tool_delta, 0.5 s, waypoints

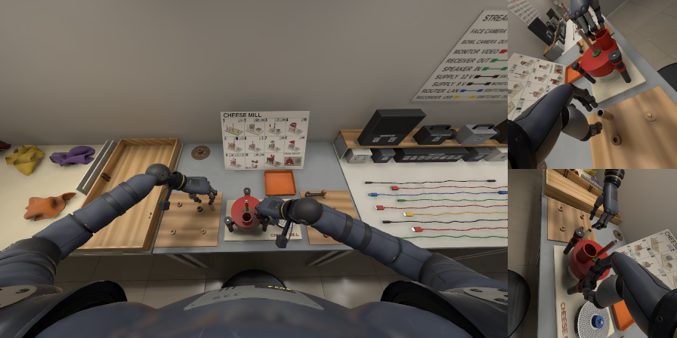R 47 636 227, -1 100 -1, -82 0 57, 22, tips 17 30 123, 23 67 125, 6 67 125, -9 41 58, -21 41 53. L -202 663 319, 0 100 0, -98 0 -18, 29, tips 15 -24 124, 24 -69 125, 7 -69 125, -10 -40 66, -21 -39 60. Base. Head 0 54. Camera 1625, 0 81 58, 100 0 0

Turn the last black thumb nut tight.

R499500500499499609486t500501500i500499499m500499499r499500499l500500499 L500500500500500500501t500500500i500500500m500500500r500500501l501500500 B500500500
